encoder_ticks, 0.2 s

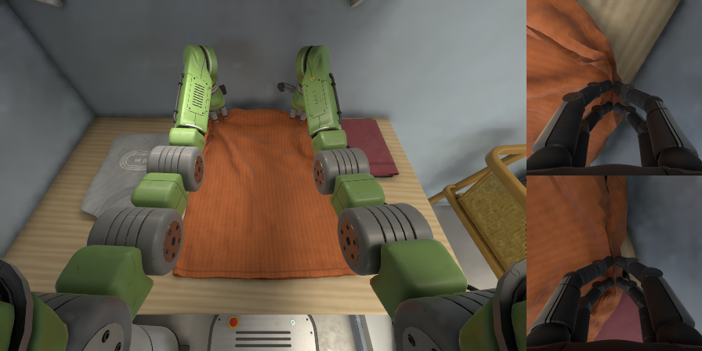R joints -6 60 2 50 140 114 167, 768 -132 74, 32 0 -95, 89 -33 30, 0, tips 18 -7 147, 18 7 148, -18 8 149, -18 -8 148. L joints -3 58 7 45 143 111 -10, 774 166 73, 32 0 -95, 86 41 29, 0, tips 18 5 147, 18 -10 148, -18 -8 148, -18 6 146. Torso joints 561. Base. Head 0 54. Camera 109 0 617, 58 0 -82, 0 -100 0
1977,2727,2070,2623,3643,3347,3950,0,18,-7,147,18,7,148,-18,8,149,-18,-8,148,2015,2711,2129,2561,3675,3316,1939,0,18,5,147,18,-10,148,-18,-8,148,-18,6,146,561,0,0,2048,2047,2667

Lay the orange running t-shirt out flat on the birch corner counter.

1977,2713,2072,2630,3639,3356,3946,0,18,29,121,18,-43,104,-18,-44,104,-18,42,104,2016,2695,2131,2568,3672,3323,1935,0,18,-32,120,18,41,105,-18,41,106,-18,-41,106,561,0,0,2048,2047,2667
